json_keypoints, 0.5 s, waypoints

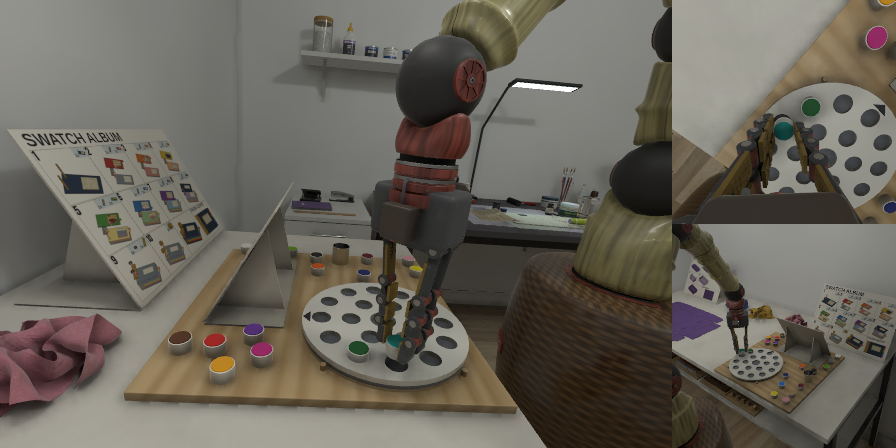R 374 359 71, 0 0 -100, 93 -36 0, 26. Base. Camera 334 701 299, 35 -89 -28, -92 -38 8
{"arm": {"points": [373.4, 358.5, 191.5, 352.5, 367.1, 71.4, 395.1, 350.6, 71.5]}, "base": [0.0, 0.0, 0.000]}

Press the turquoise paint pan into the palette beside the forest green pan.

{"arm": {"points": [373.3, 358.9, 189.0, 356.3, 365.8, 69.0, 390.7, 352.4, 69.0]}}
